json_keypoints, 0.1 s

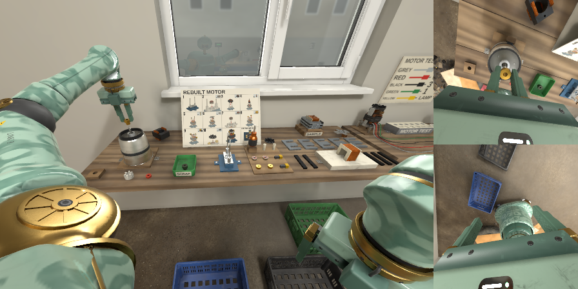R 411 13 123, 1 0 -100, 0 -100 0, 110. L 300 761 207, 6 12 -99, 86 -51 -1, 22. Base. Head 50 32. Camera 198 69 454, 54 65 -53, 77 -64 0
{"right": {"points": [409.7, 12.6, 242.8, 410.5, 77.7, 122.9, 410.8, -52.3, 122.8]}, "left": {"points": [293.0, 746.4, 326.3, 318.6, 749.9, 207.2, 282.2, 771.7, 207.6]}, "base": [0.0, 0.0, 0.000], "head": [0.873, 0.558]}

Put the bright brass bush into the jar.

{"right": {"points": [409.6, 12.5, 242.7, 410.6, 77.6, 122.8, 410.9, -52.4, 122.7]}, "left": {"points": [292.6, 746.7, 325.4, 308.4, 756.1, 206.4, 291.3, 766.4, 206.6]}, "base": [0.0, -0.1, 0.000]}
